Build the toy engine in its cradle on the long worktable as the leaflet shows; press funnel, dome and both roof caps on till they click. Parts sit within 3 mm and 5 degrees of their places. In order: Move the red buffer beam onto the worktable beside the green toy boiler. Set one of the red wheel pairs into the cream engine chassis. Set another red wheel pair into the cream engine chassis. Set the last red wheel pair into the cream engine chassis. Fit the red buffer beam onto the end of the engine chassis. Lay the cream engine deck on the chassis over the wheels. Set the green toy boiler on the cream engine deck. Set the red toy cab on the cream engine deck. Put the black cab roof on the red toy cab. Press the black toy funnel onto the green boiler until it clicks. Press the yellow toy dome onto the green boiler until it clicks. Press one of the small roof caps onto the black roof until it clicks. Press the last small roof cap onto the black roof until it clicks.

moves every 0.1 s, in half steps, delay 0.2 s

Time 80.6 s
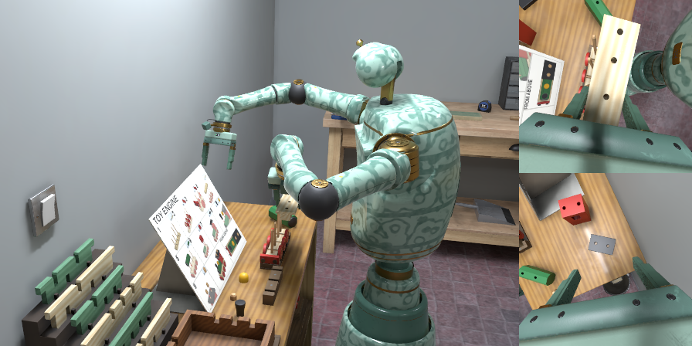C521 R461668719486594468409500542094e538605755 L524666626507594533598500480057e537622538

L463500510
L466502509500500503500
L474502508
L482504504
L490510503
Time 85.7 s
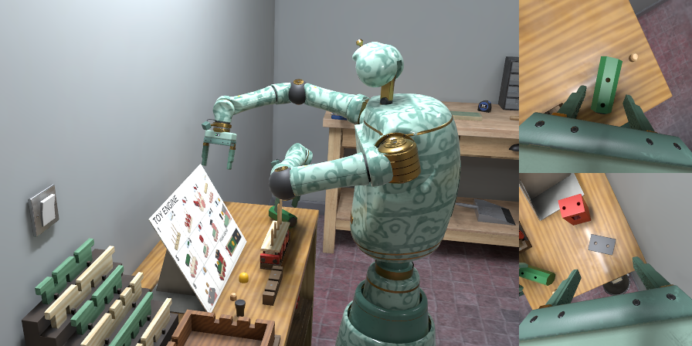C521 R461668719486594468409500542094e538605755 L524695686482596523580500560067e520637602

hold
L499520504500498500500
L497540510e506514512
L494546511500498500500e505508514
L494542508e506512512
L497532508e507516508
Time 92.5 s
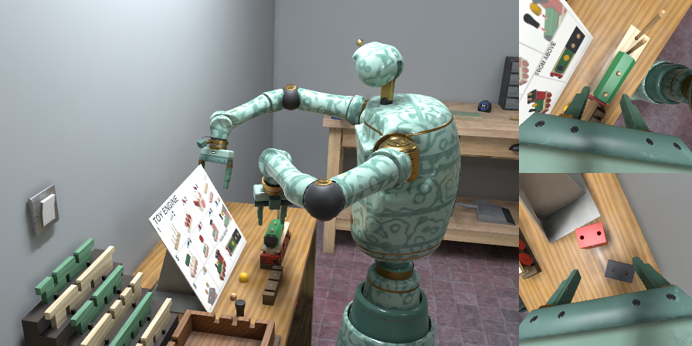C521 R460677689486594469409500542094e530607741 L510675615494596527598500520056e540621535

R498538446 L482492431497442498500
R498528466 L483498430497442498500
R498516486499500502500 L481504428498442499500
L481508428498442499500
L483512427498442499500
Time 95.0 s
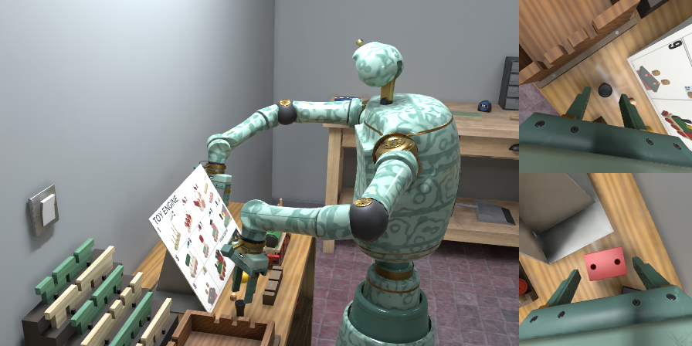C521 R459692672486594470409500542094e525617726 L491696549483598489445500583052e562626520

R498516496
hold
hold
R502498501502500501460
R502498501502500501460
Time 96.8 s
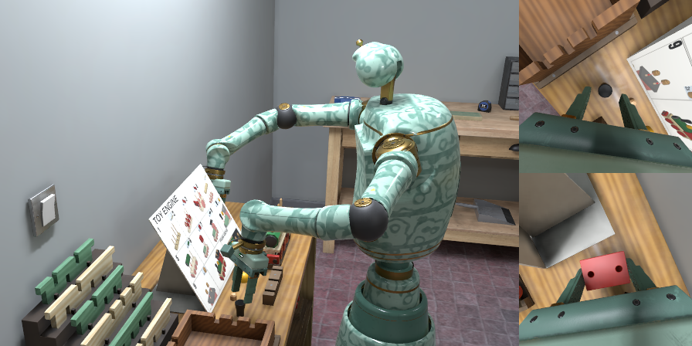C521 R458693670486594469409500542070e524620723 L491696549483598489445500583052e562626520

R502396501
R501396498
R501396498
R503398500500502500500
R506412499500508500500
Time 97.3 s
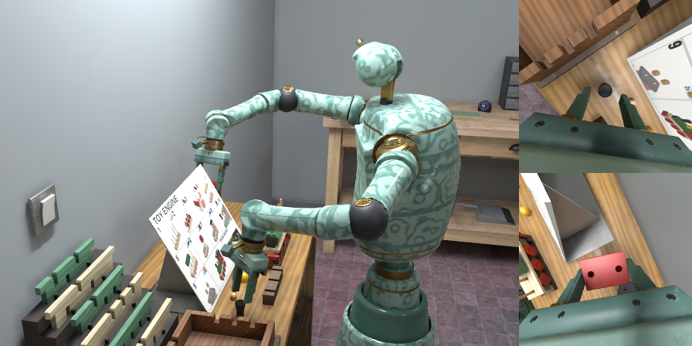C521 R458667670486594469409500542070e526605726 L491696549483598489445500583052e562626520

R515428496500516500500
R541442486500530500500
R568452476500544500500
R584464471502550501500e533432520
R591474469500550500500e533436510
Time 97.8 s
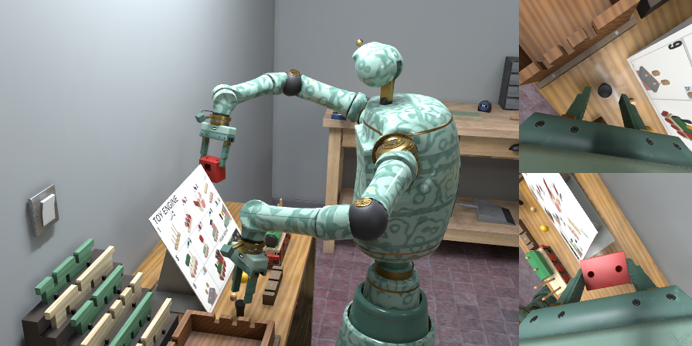C521 R464646668480594472418500557070e529591729 L491696549483598489445500583052e562626520

R594484468500550500500e529442494
R593490470501550498500
R594494468501550498500
R595498467500550500500
R594502468500550500500
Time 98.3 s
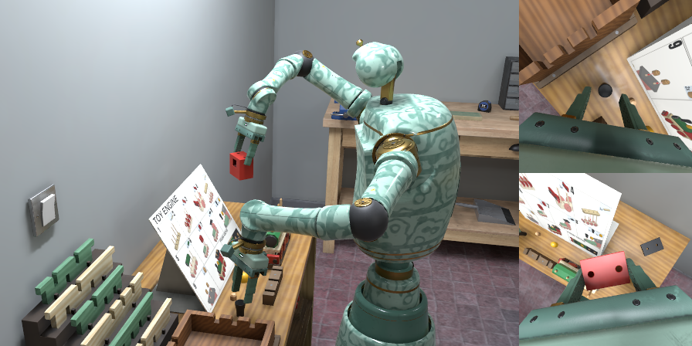C521 R489640659469594484453499588070e538574730 L491696549483598489445500583052e562626520

R596508469500550500500
R593516470500552500500
R587524471500550500500
R570538477500544500500
R548548486500536500500e497506445
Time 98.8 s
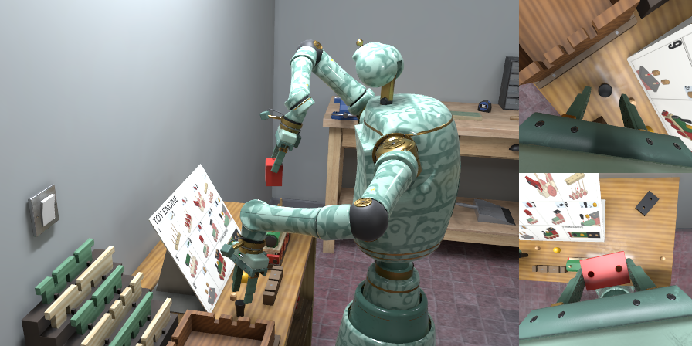C521 R515643650465594500499499600070e543564717 L491696549483598489445500583052e562626520

R524548495498520499500e492512464
R507538498498506499500
R502520501
R502506501
hold
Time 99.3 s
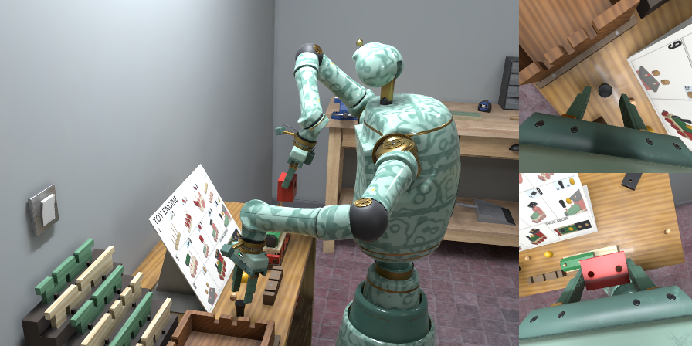C521 R523655647467594507520500598070e542565705 L491696549483598489445500583052e562626520

hold
R488500503
R475502504497500500500
R475504504
R482506501497498500500
R490508500497498500500
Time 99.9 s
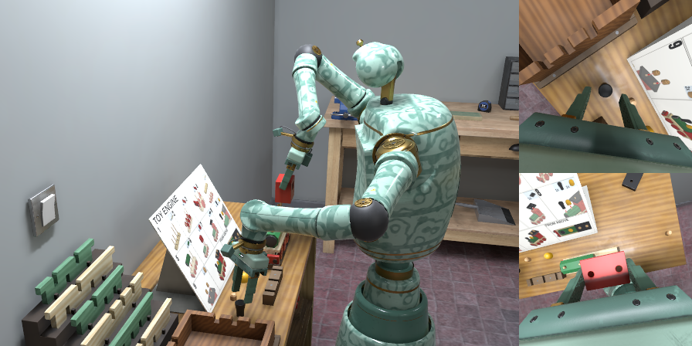C521 R521656647467594506520501598070e541567706 L491696549483598489445500583052e562626520

R497512500
R500516500
R500518500
R502528501
R503542500
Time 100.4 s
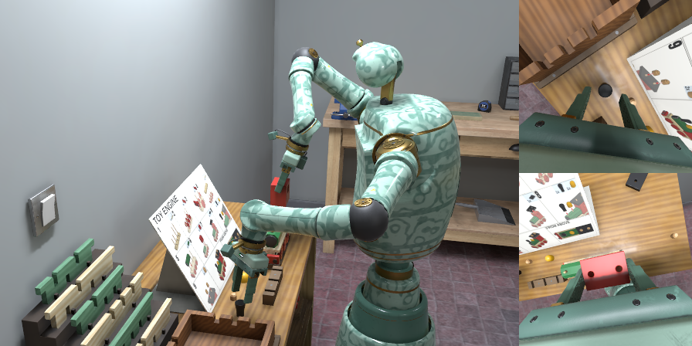C521 R518659647467594505520502598070e539569706 L491696549483598489445500583052e562626520

R501552498
R501560498
R503558500
R503550500
R500536500
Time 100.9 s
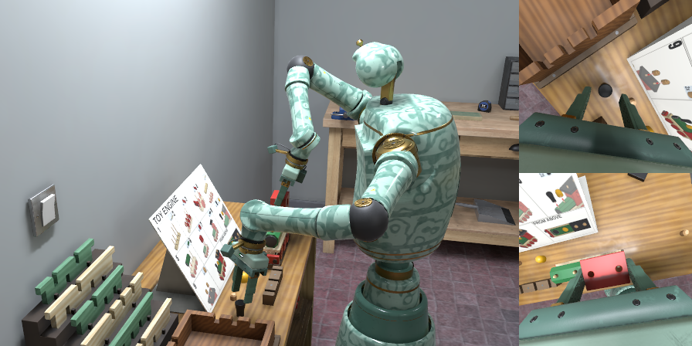C521 R518672647467594505520502598070e535576702 L491696549483598489445500583052e562626520

R500524500
hold
R503502500
hold
hold
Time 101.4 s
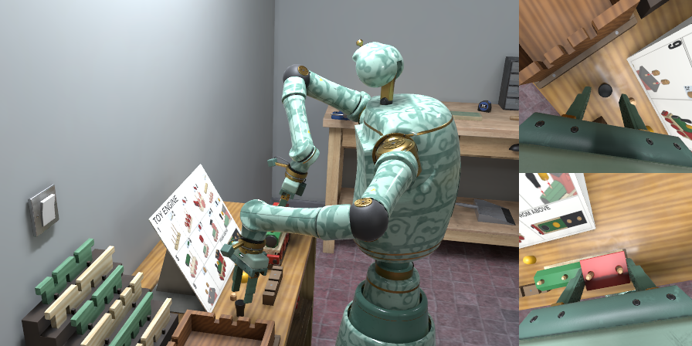C521 R518681647467594505520502598070e532582699 L491696549483598489445500583052e562626520

R502502501498500499512
hold
R500500500500500500500
hold
R500484500
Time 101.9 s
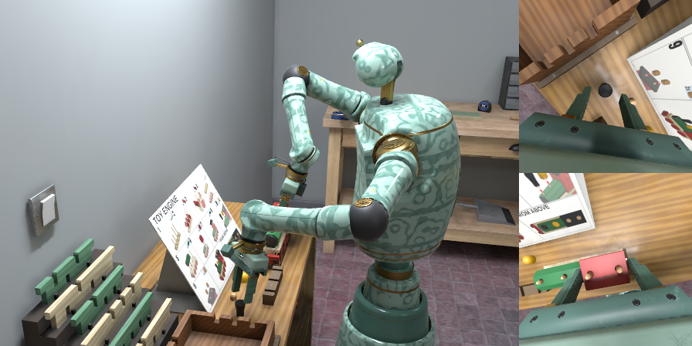C521 R518681647467594504520502598082e532582700 L491696549483598489445500583052e562626520

R499462502500502500500
R490442513500506500500
R472432527500514500500
R452444544500520500500e516468542
R435468559500524500500
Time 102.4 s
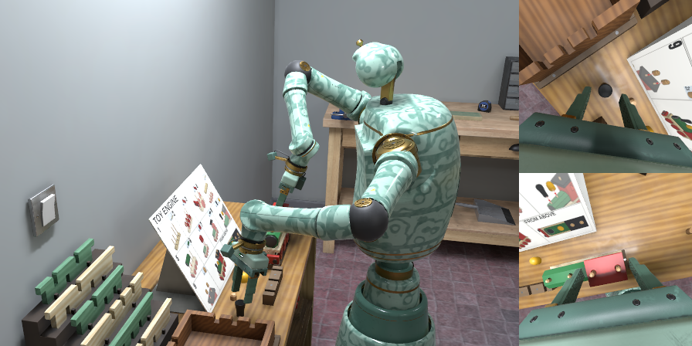C521 R517673648467594505522502598082e534577703 L491696549483598489445500583052e562626520

R427492567503526500500
R423512569503524500500
R424524568502524501500
R427532567502522501500
R428538566502522501500
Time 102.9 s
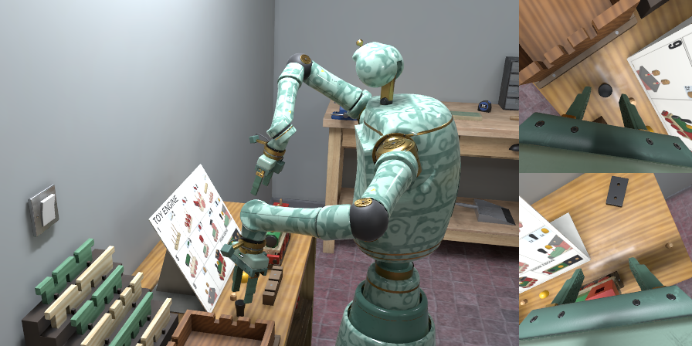C521 R499667664469594513542501591082e535575714 L491696549483598489445500583052e562626520

R430544563502522501500e477556530
R431548561502520501500e475570534
R433554562500520503500e478572529 Le500500500
R435558559500518503500e482574521
R438560556500518500500e484580515
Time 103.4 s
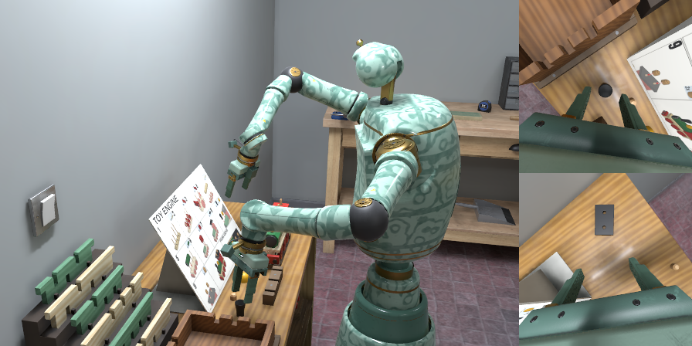C521 R479678682473594520560500580082e529589723 L491696549483598489445500583052e562626520

R442564551500518500500
R448568549500516503500
R460560537500512503500
R474546521500508503500e496556492
R488530509500506503500e500540497
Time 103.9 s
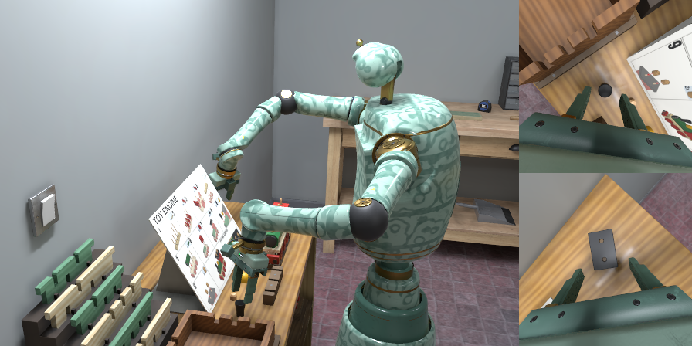C521 R463695698477594525573500568082e525609725 L491696549483598489445500583052e562626520

hold
R498502499
hold
hold
hold
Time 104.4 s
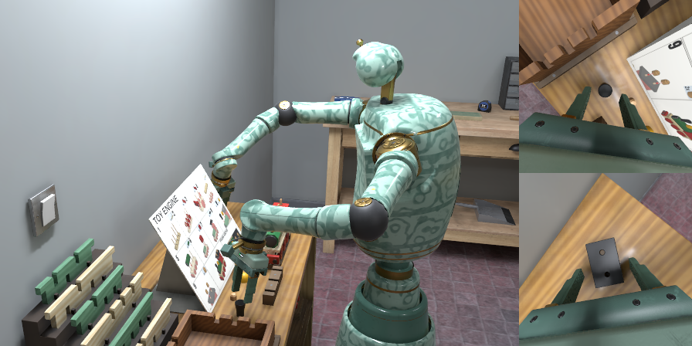C521 R459703702478594526577500564082e524618724 L491696549483598489445500583052e562625520

R499514502500498500500
R496530502
R495530504
R496518505500500500500
hold
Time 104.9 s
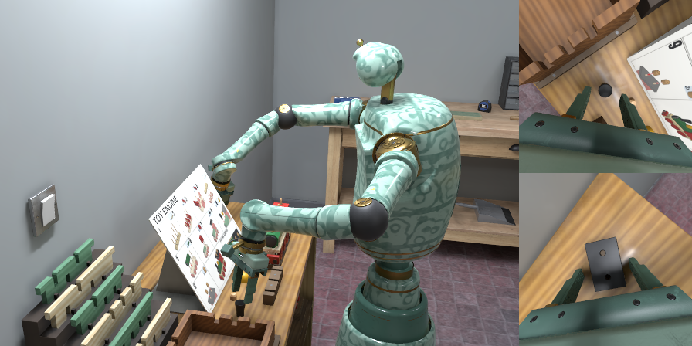C521 R459706702478594526576500565082e524620723 L491696549483598489445500583052e562626520

R500504503
hold
R502504501501500498460
R502504501501500498460
R502504501501500498460
R503504502501500498460
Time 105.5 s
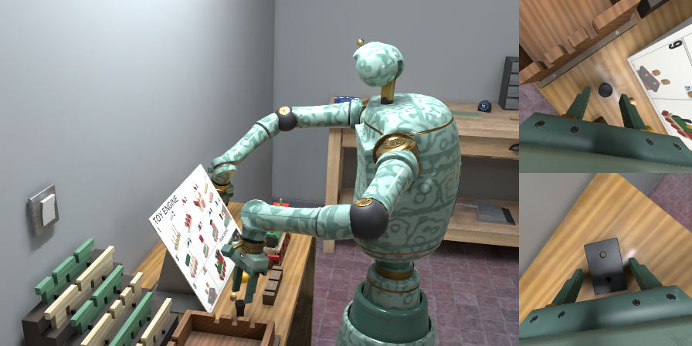C521 R458708702477594526576500565080e524622722 L491696549483598489445500583052e562626520

R503504502501500498490
R503504502501500498490
R503504502501502498490
hold
R502504504501500498500
hold
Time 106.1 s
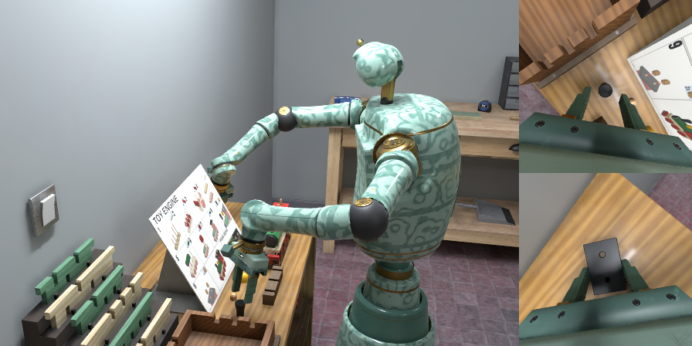C521 R458708702477594526576501565057e524622722 L491696549483598489445500583052e562626520

hold
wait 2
R504480501501496498500
R508452499501486498500
R517424488500472500500
R531414476500460500500
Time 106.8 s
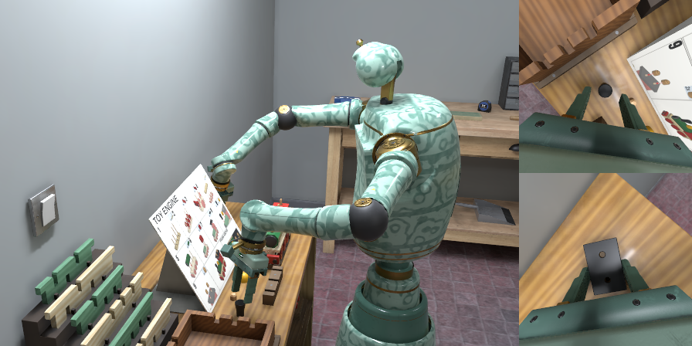C521 R458705702477594525574500567057e524621723 L491696549483598489445500583052e562626520

R541416466500450497500
R548422459500444497500
R554432455500444497500
R559440455500444497500
R560446453498444499500
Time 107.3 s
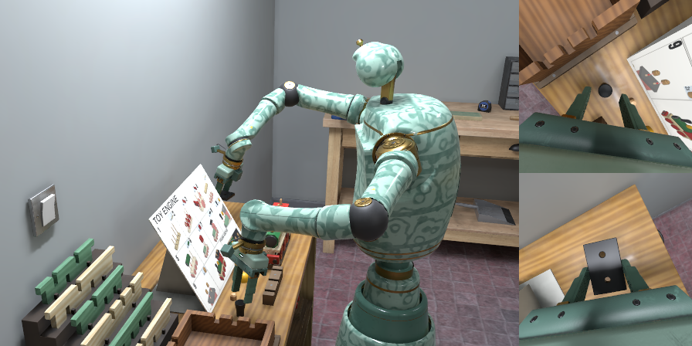C521 R468683694468594513539500592057e528602734 L491696549483598489445500583052e562626520

R560450450498442499500
R562456451500442500500
R563460450500444500500
R563464450500444497500
R563468450500442497500e512478507
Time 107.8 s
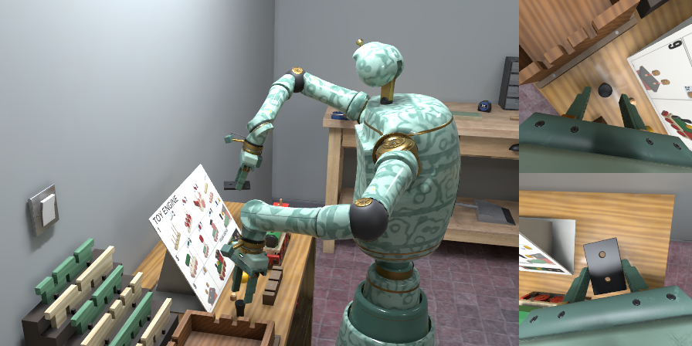C521 R484670680465594496486499599057e534591741 L491696549483598489445500583052e562626520

R563472450498442499500e510480503
R563476453498444499500
R563480453500444497500
R562484454500442497500
R562490454498442499500
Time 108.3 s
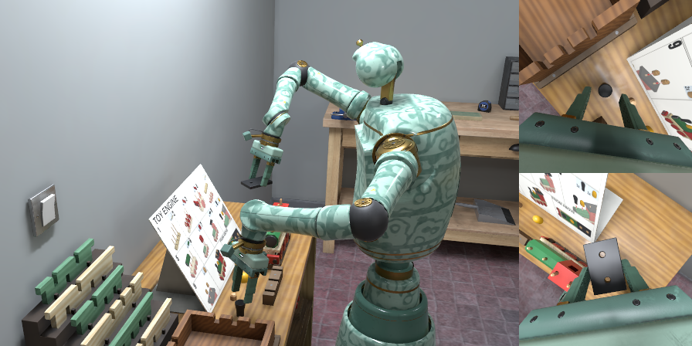C521 R501662667473594479437499578057e537585743 L491696549483598489445500583052e562626520

R560498457498444499500
R553508463498446499500
R546518469498452499500
R530526480500464500500
R517526490500474500500
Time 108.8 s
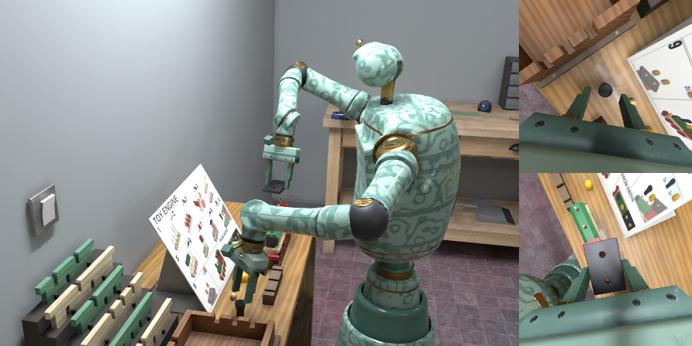C521 R516662655488594468406500535057e535586741 L491696549483598489445500583052e562626520

R508516496
hold
R502500501500500500500
hold
R498500499
R494500488
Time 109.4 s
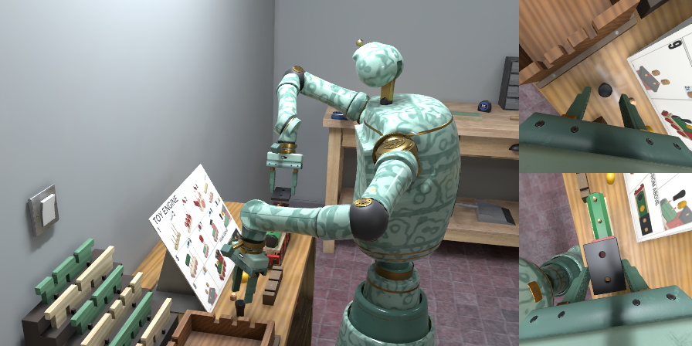C521 R520666653493594466402500520057e533590739 L491696549483598489445500583052e562626520

R492502477500498500500
R492504477
R493508482
R496512492e495502486
R500516500500498500500
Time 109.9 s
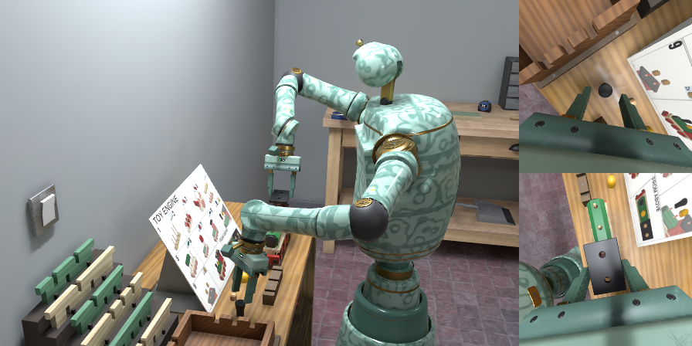C521 R518667649493594467402500519057e531591735 L491696549483598489445500583052e562626520

R502518501
R501522498
R500524500
R502522501
R502512501
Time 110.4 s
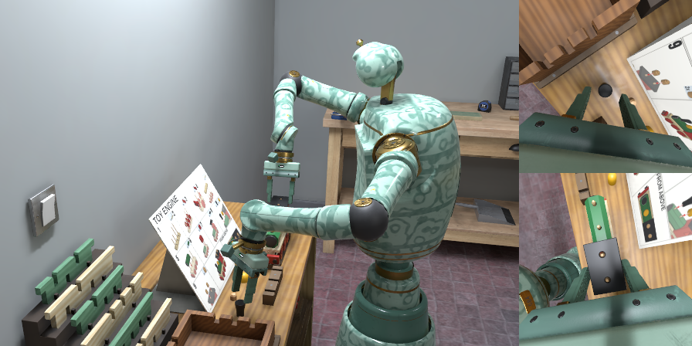C521 R518673648494594467402500518057e530593733 L491696549483598489445500583052e562626520

hold
hold
R500504500500500500513 L502520504
R502500501 L502540504
R503476502 L500546500
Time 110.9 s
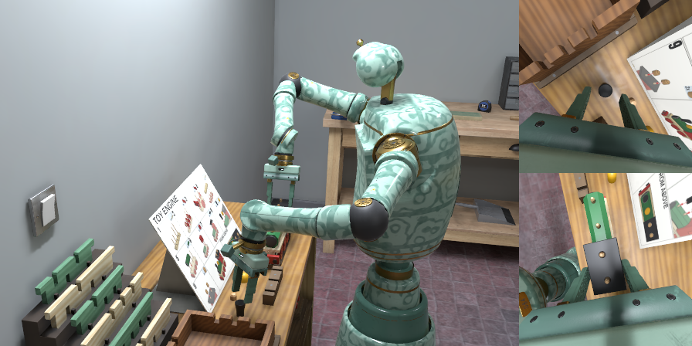C521 R518675648493594466402500518059e529594733 L491696549482598489445500583052e562626520

R505450506 L497542498
R517430520 L497532498e491506506
R527418538500500500510 L498520499500500500460
R535416546 L500508500500500500460
R540416550 L500502500500500500462
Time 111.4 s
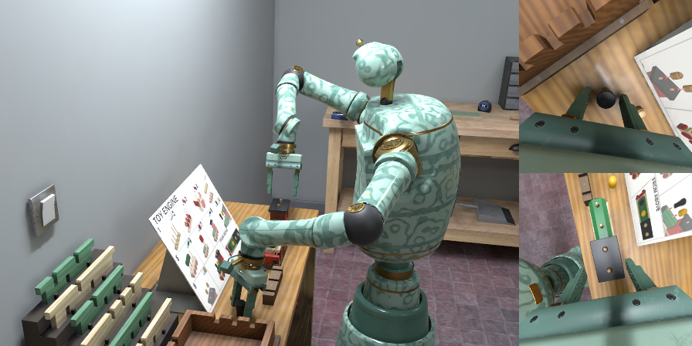C521 R520663651493594466402499518080e532589736 L491707548483598488445500583051e560629521

R540418553
R539420554
R539422554e562472557
R542422554e566476555
R542422554501500498500e566484552
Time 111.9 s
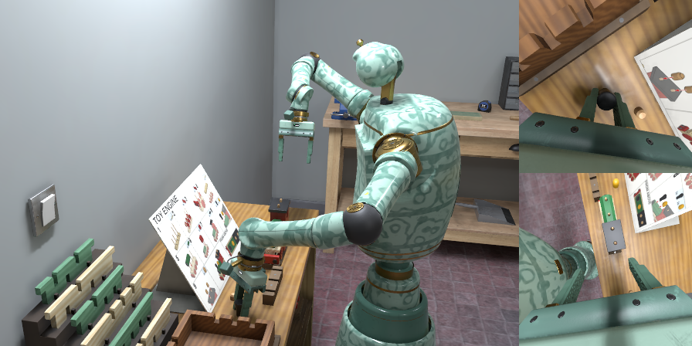C521 R530641665493594466402499518080e546579753 L491708549483598489445500583027e559629522

R542422557e566490549
R542422557e565496547
R543424555e565500544
R540428553
R537432550
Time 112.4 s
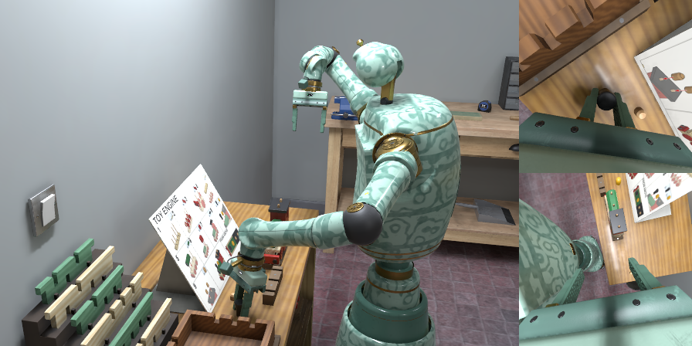C521 R542619681493594466402499518080e565575767 L491708549483598489445500583027e559629522

R530448540
R520464527e513512512
R510482513e498510506
hold
hold
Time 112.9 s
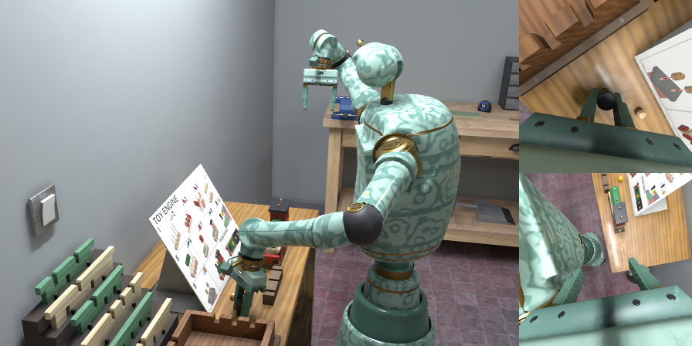C521 R550605691493594466402499518080e576577774 L491708549483598489445500583027e559629522

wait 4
R500500500
hold
hold
L503478500
R500498500 L503452502500502500500
L504436518499510502500
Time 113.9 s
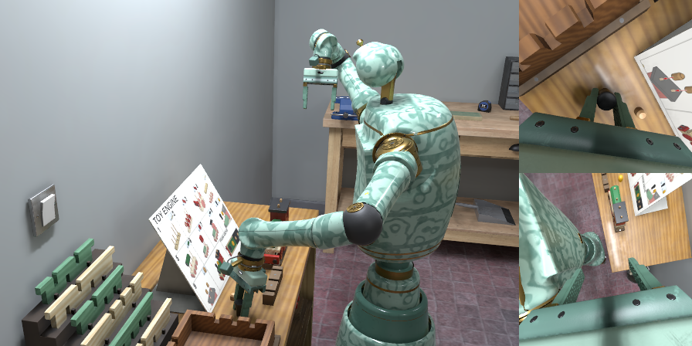C521 R550605692493594466402499518080e576578775 L491708549483598489445500583027e560629522

L510432537500518500500
L518436559500524500500
L522442577500526500500
L525448586500526500500
L527454590501528498500
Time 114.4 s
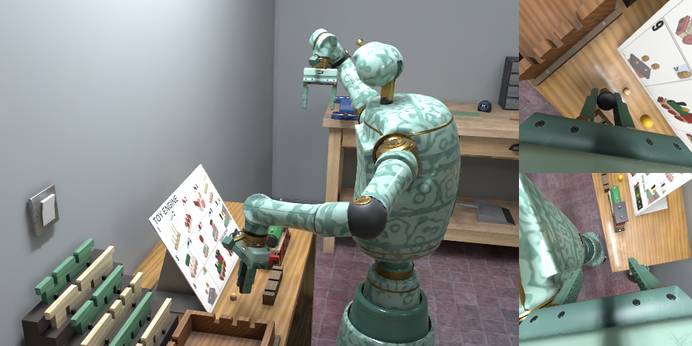C521 R550605692493594466402499518080e576578774 L493692556481598491455500590027e561624520

L527458590501528498500
L529460592500528500500
L527464593500528500500e453490530
L529468594501528498500e448484533
L529472594501530498500e446488539
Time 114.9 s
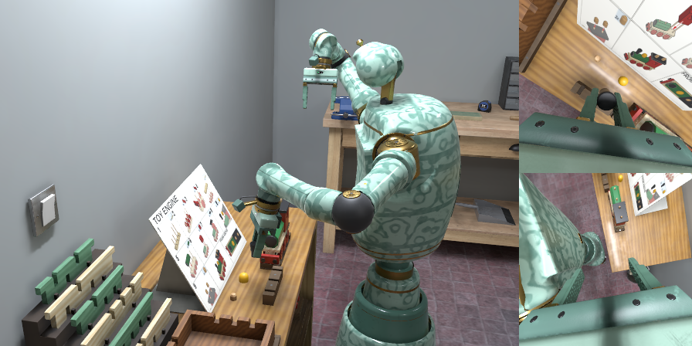C521 R550605692493594466402499518080e576578774 L500680581479598496480500598027e553622524

L529476594500530500500
L527482593500530500500
L526490585501528498500
L518502559501522498500
L510510533502516501500
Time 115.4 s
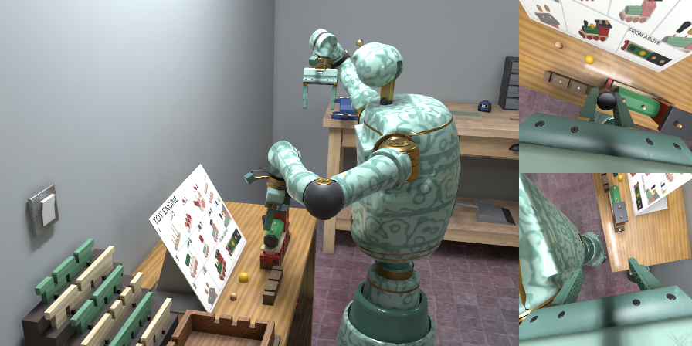C521 R550605692493594466402499518080e576578774 L508672607479598501508501600027e538620536

R501500498 L505508514502508501500
hold
hold
hold
hold
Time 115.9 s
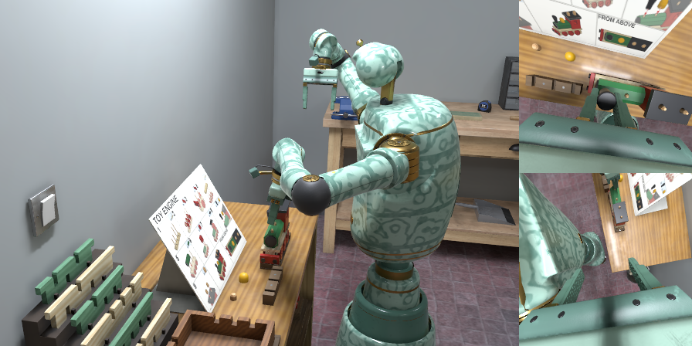C521 R550605692493594466402499518080e576578774 L511674616479598504520500598027e533621542

L501508498498500499500
L501516498
L500518500
L503516500
L503518500
L500520500
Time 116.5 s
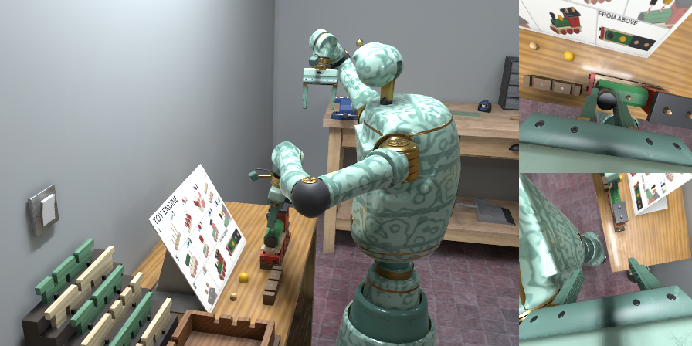C521 R550605692493594466402499518080e576578774 L511677616480598504520501598027e533622542

L500520500
L503526500
L504526498
hold
hold
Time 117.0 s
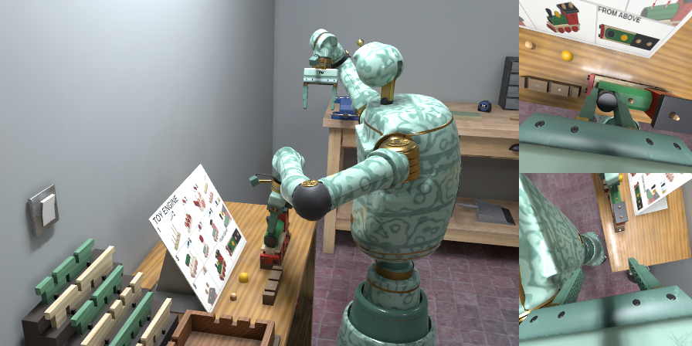C521 R550605692493594466402499518080e576578774 L510681616479598504520501598027e533624542

L504506501
L503502500
L502496501
L503492500
hold
hold
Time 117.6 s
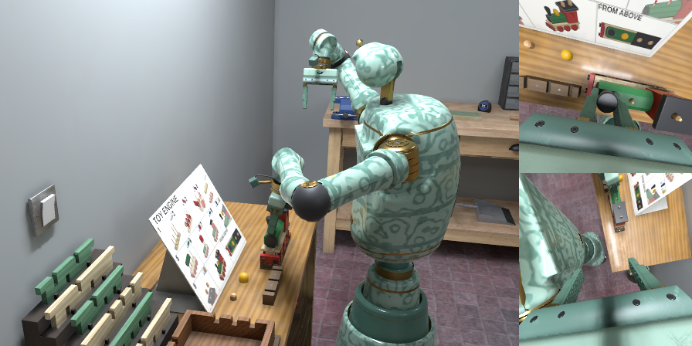C521 R550606692493594466402499518080e576578774 L511681616480598504520501598026e533625542

L500498500
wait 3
L502498501
L500496500
hold
hold
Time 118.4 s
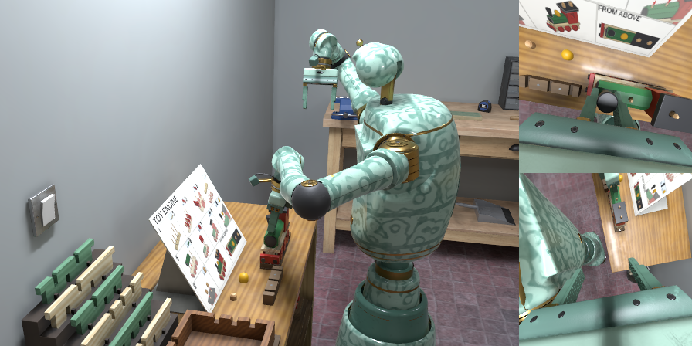C521 R550605692493594466402499518080e576578774 L511680616480598504520501598026e533624542

hold
L503490500
L503480500
L500478500
L500482500
L502490501
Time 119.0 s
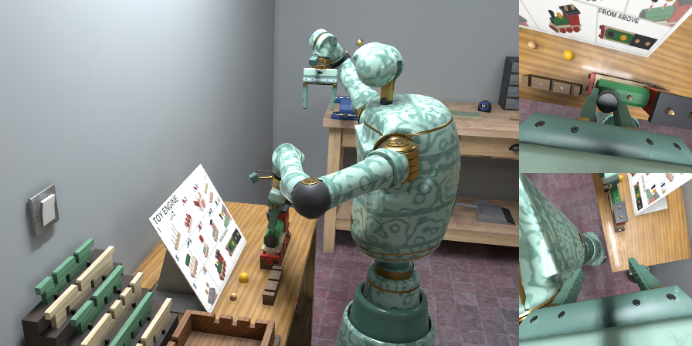C521 R550605692493594466402499518080e576578774 L511677616480598504520500598026e533623542

L502496501
L500498500
hold
hold
L500508500499500504500
L501514498501500508500
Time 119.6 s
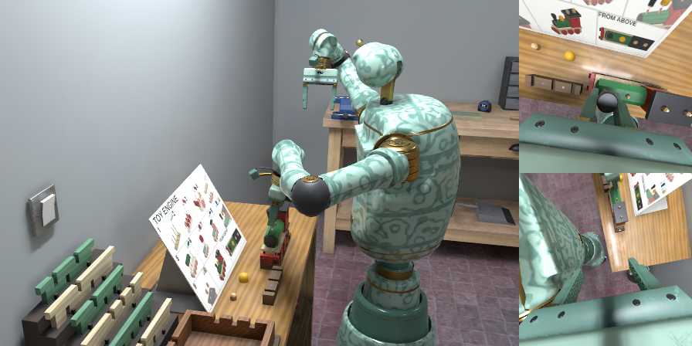C521 R550605692493594466402499518080e576578774 L511675616480598504520500598026e533621542

L503514500503500510500
L503512500501500508500
L502510501502500507500
L502510501501500506500
L502510501501500506500
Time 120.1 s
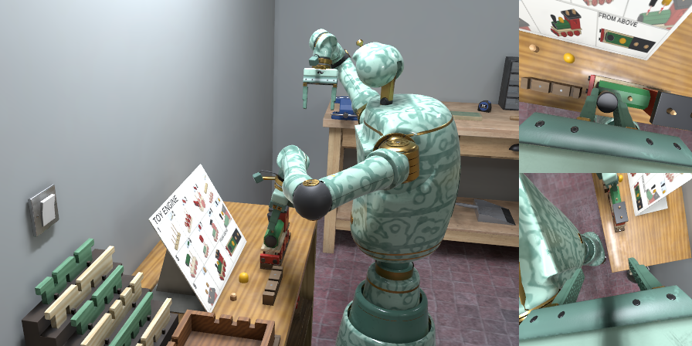C521 R550605692493594466402499518080e576578774 L511678616473596505520501598026e534623542

L502510501
L500512500
L501512498
L501508498
hold
